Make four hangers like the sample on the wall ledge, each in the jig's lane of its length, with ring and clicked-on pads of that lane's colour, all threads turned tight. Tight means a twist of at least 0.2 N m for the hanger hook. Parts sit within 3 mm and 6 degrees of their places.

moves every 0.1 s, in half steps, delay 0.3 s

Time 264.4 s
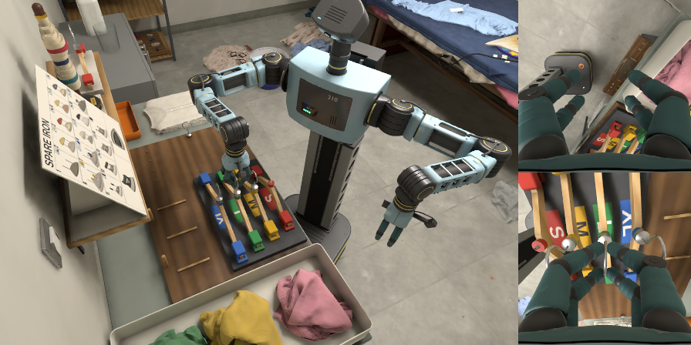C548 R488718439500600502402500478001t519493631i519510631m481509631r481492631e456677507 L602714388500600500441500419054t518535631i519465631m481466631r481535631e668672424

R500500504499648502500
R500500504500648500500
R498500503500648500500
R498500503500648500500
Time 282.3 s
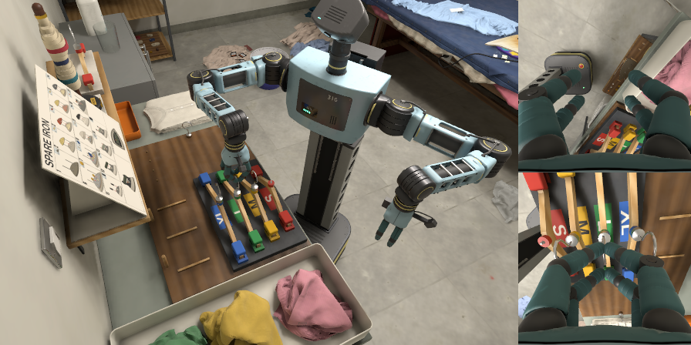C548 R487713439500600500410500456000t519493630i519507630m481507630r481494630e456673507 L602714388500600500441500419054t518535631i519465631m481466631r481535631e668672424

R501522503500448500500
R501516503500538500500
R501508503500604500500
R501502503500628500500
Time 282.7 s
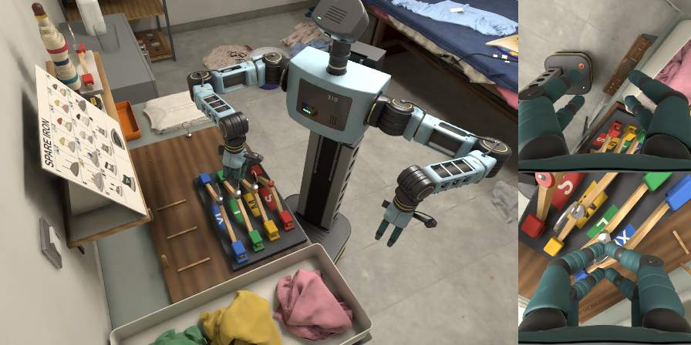C548 R487715439500600500476500403000t519493630i519507630m481507630r481494630e456674507 L602714388500600500441500419054t518535631i519465631m481466631r481535631e668672424

R499502502500634500500r500503499e499494502
R498500503500636500500
R498500503500636500500
R501500503498636499500
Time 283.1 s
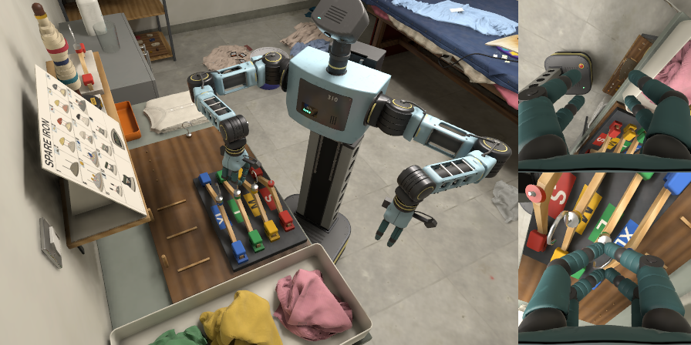C548 R487717439500600500441500420000t519493630i519506630m481507630r481494630e456675507 L602714388500600500441500419054t518535631i519465631m481466631r481535631e668672424

R501500503497636501500
R500500504499636502500
R498500503500636500500
R501500503500636500500
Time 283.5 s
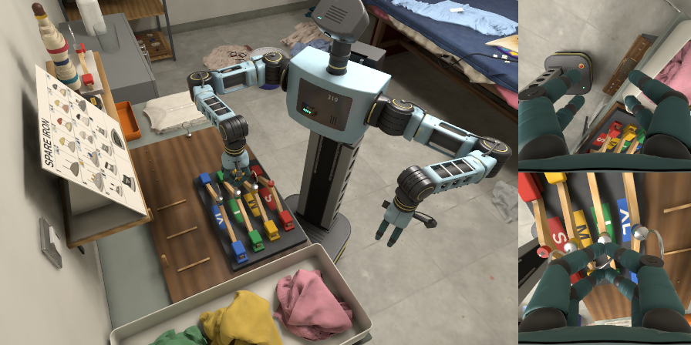C548 R487717439500600500401500489000t519493630i519506630m481507630r481494630e456675508 L602714388500600500441500419054t518535631i519465631m481466631r481535631e668672424

R501500503500636500500
R501500503500632500500
R498500503500612500500i500498499
R498500503500590500500
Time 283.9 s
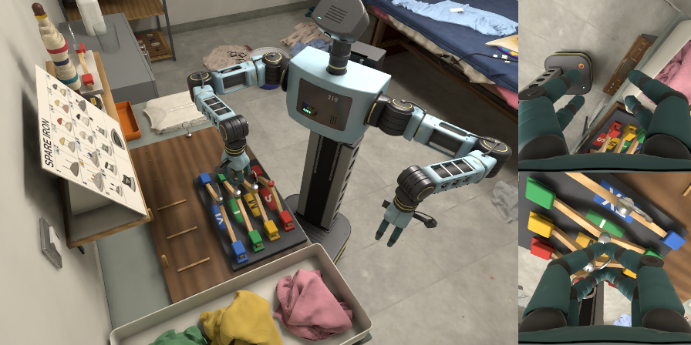C548 R487717439500600500424500565000t519493630i519506630m481507630r481494630e456675508 L602714388500600500441500419054t518535631i519465631m481466631r481535631e668672424

R501500503500574500500
R501500503500568500500
R501500503500566500500r500502499
R498500503500562500500
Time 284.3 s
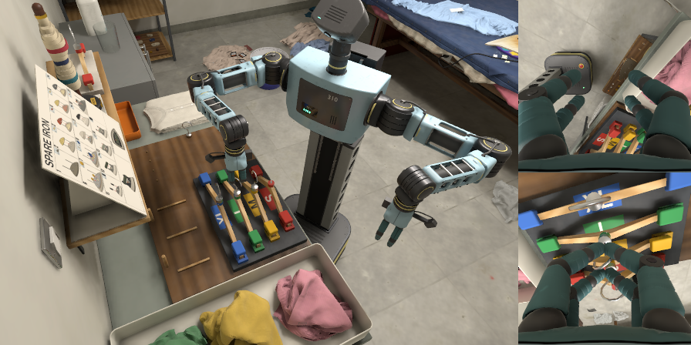C548 R487717439500600500485500599000t519493630i519506630m481507630r481494630e456675508 L602714388500600500441500419054t518535631i519465631m481466631r481535631e668672424

R498500503500544500500t500502499
hold
R501500503
R500500504500498500500t500502499i500499499m500497499
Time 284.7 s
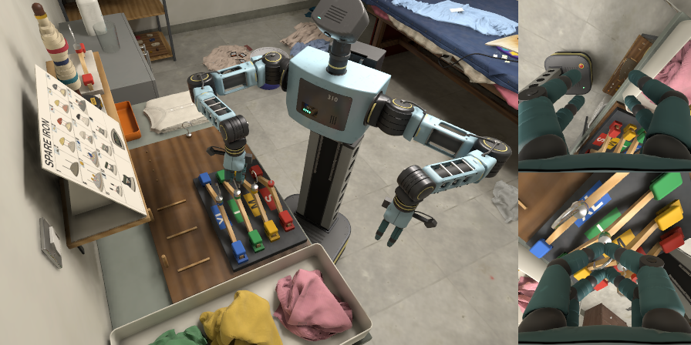C548 R487717439500600500524500597000t519493630i519506630m481507630r481494630e456676507 L602714388500600500441500419054t518535631i519465631m481466631r481535631e668672424

Rr500501499
hold
hold
hold
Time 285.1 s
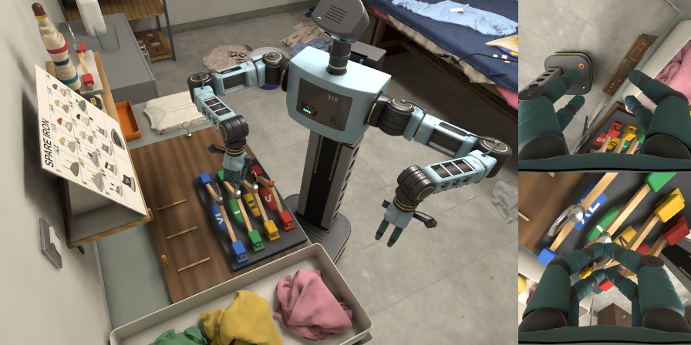C548 R487717439500600500533500594000t519493630i519506630m481507630r481494630e456676507 L602714388500600500441500419054t518535631i519465631m481466631r481535631e668672424

R499490502500462500500t500501500i500499500
R498480503500430500500t500495501i500506501m500503500r500495501
R496464510500434500500t500487501i500514501m500512500r500487501
R489456521t500483501i500517501m500517501r500483501e492470516 Le500500500
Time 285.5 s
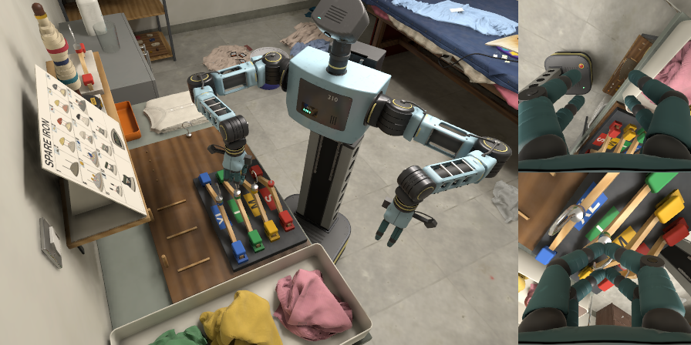C548 R487717439500600500531500595000t519493630i519506629m481507630r481494630e456676507 L602714388500600500441500419054t518535631i519465631m481466631r481535631e668672424

R470472555500488500500t500487500m500514501e478470557
R452496590t500494499r500492500
R437518619t500499500i500502500m500503500r500497500
R429528630
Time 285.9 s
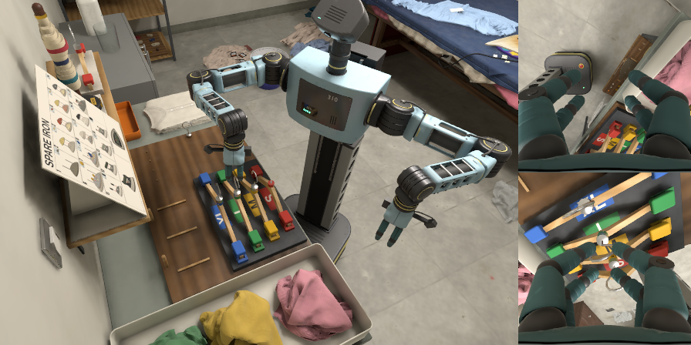C548 R486711441500600500498500600023t519480631i519519631m481518631r481482631e456673508 L602714388500600500441500419054t518535631i519465631m481466631r481535631e668672424

R426532636t500501500m500499500r500501500
R426534636t500501500i500499500
R428534637
R428532637
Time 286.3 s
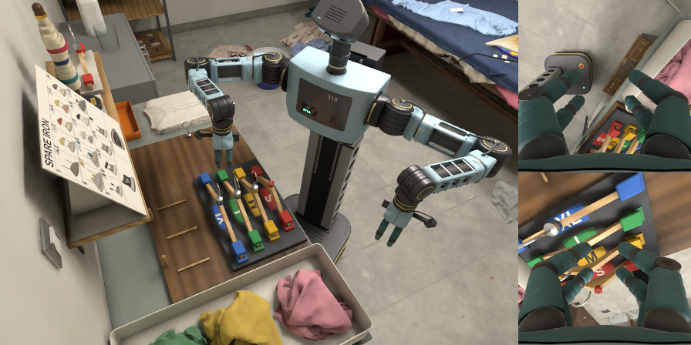C548 R475714460500600500498500600031t519477631i519523631m481523631r481477631e450672528 L601714388500600500441500419054t518535631i519465631m481466631r481535631e668672424

R427532638t500501500i500499500m500499500r500501500
R427532638
R427534638
R426532636
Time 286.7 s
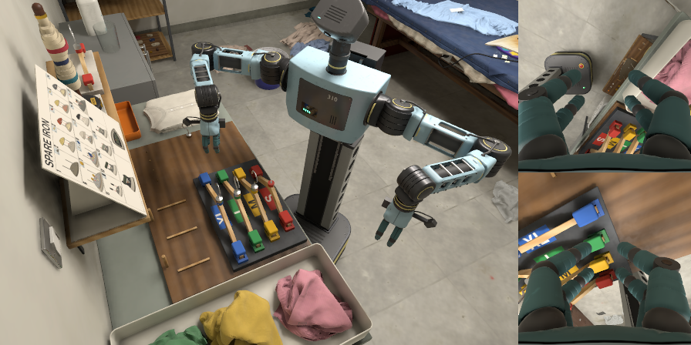C548 R462720483500600500498500600029t519478631i519523631m481522631r481478631e453673556 L602714388500600500441500419054t518535631i519465631m481466631r481535631e668672424

R427532634
R427532634e577484577
R429532635500500500500
R429532635
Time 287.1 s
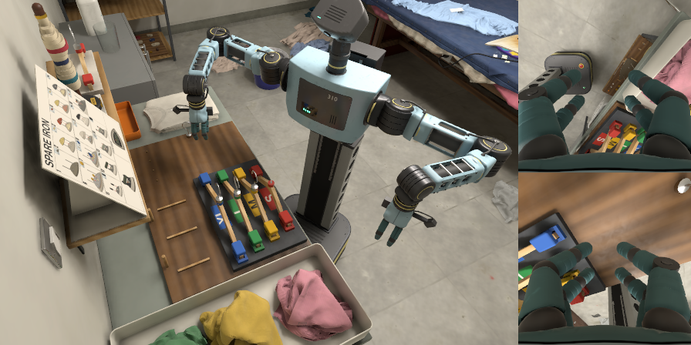C548 R448726507500600500498500600028t519478631i519522631m481521631r481478631e465670579 L601714388500600500441500419054t518535631i519465631m481466631r481535631e668672424

R432530630
R438530617
R454534587
R471536553
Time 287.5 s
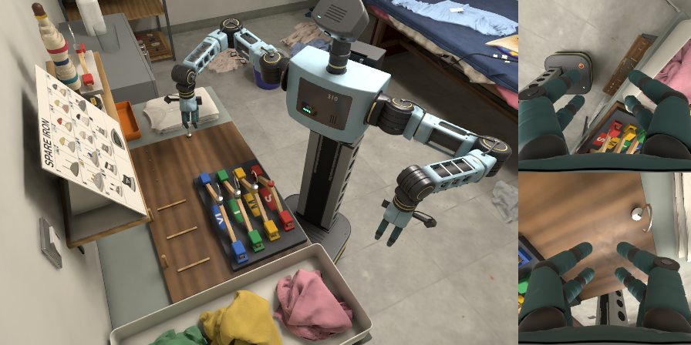C548 R434732533501600499498501600028t519478631i519522631m481521631r481479631e480666593 L601714388500600500441500419054t518535631i519465631m481466631r481535631e668671424

R488528523
hold
hold
hold
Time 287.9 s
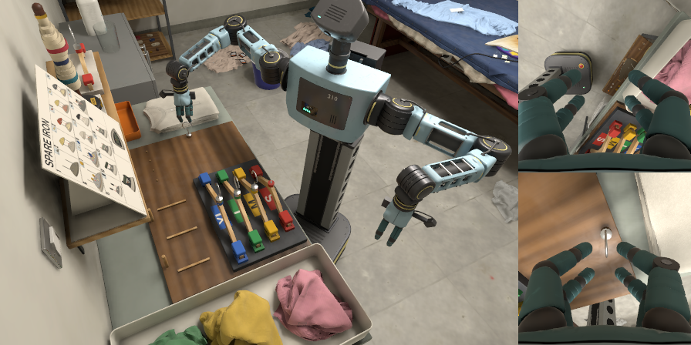C548 R427738544501600499498501600027t519478631i519522631m481521631r481479631e482665594 L601714388500600500441500419054t518535631i519465631m481466631r481535631e668671424

hold
hold
hold
R503500499
hold
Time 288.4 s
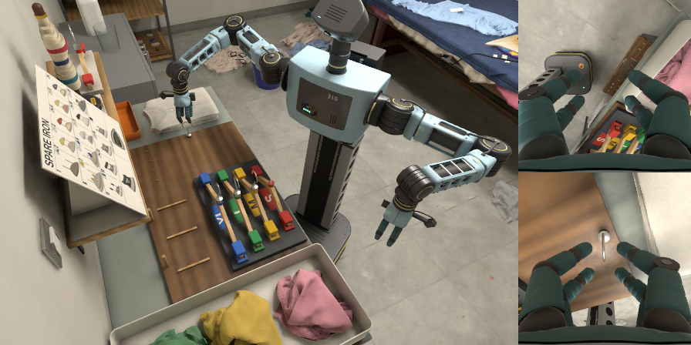C548 R427739544500600500498500600027t519478631i519522631m481521631r481479631e482665594 L601714388500600500441500419054t518535631i519465631m481466631r481535631e668671424

R503498499
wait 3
R501522503501494503500t500505500i500495500m500495500r500505500e497508498
R499542502501486503500e492508495
R499548502t500505500m500495500e488508493
R499536502500492500500t500505500i500495500m500495500r500505500e490504494
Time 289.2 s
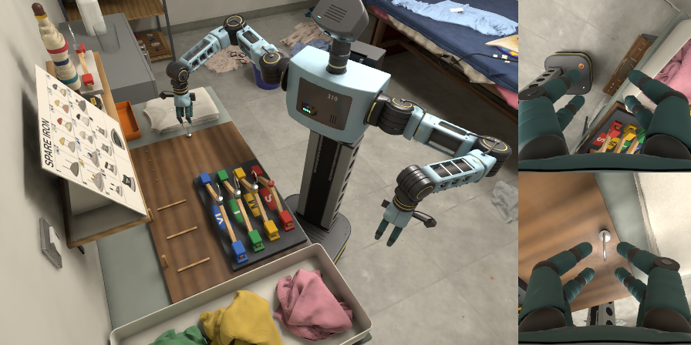C548 R427739544500600500498500600027t519478631i519522631m481521631r481479631e482665594 L601714388500600500441500419054t518535631i519465631m481466631r481535631e668671424

R501520503t500505500i500496500m500495500r500504500e495502497
Rt500505500i500496500m500495500r500504500e498500499
Rt500505500i500495500m500495500r500505500
Rt500505500m500495500
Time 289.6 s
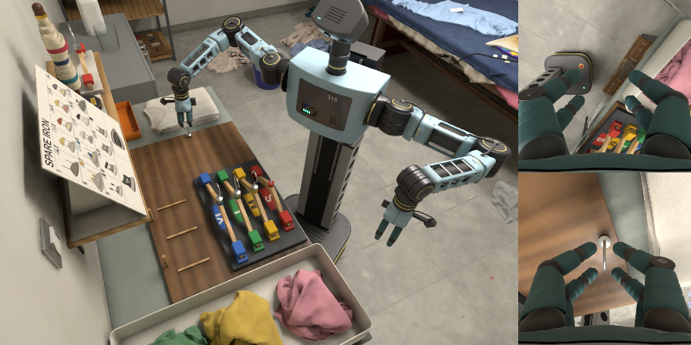C548 R427747544500600500491500600015t519485631i519516631m481516631r481484631e480666593 L601714388500600500441500419054t518535631i519465631m481466631r481535631e668672424

Rt500505500i500496500m500495500r500504500
Rt500505500i500495500m500495500r500505500
Rt500504500m500495500
Rt500501499i500498499m500497499r500502499
